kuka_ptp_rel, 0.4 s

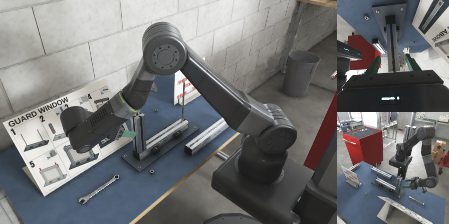R joints -50 57 74 -30 93 151, 486 243 955, -1 -79 -62, 100 -1 0, 70. Torso joints 483. Base. Camera -149 688 1608, 55 -58 -60, -72 -69 1

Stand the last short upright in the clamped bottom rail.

PTP_REL {A1 2.31, A2 -10.95, A3 0.73, A4 0.02, A5 6.53, A6 -4.33}
